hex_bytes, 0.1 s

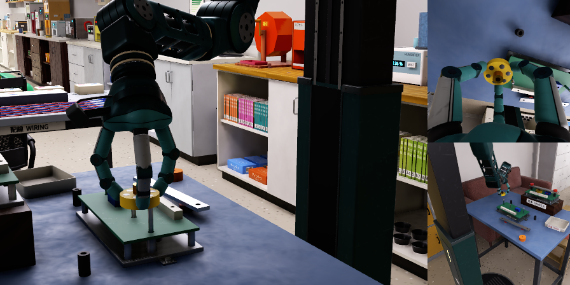R -105 242 791, 1 100 1, -25 -1 97, 46, tips 0 -32 152, 27 15 152, -27 16 152. Base. Camera 1202, 0 21 98, 100 1 0

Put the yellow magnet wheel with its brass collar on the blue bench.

7F97848D98067FC8ECC9A800800800800800800800800800800800800
